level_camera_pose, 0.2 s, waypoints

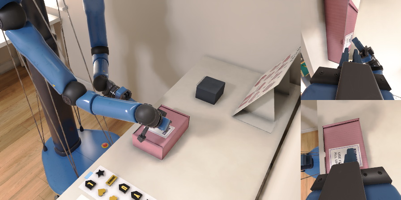R 62 840 847, 36 77 53, 83 0 -56, 0. L -51 826 927, 80 26 -55, 22 -96 -15, 16. Base. Camera 937, 0 64 77, 100 0 0
R516710462536577553583500444000 L487707482580526445522404485016 B500500500

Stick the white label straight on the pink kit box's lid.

R511711465536577553583500444000 L489701489580526446522404485040
